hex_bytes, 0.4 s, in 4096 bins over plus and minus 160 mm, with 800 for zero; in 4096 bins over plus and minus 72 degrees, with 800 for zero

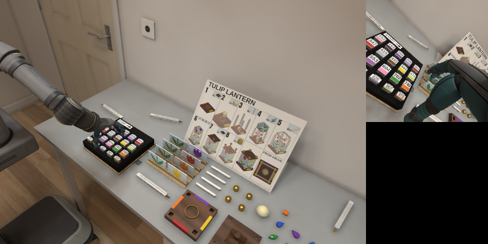R -236 653 653, 1 100 0, 70 -1 71, 81, tips 12 -10 103, 18 90 104, 3 91 105. Base. Camera 1627, 3 65 76, 100 -5 0

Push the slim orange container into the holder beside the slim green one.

7FA8047DC800800800000800800800800800800800800800800800800
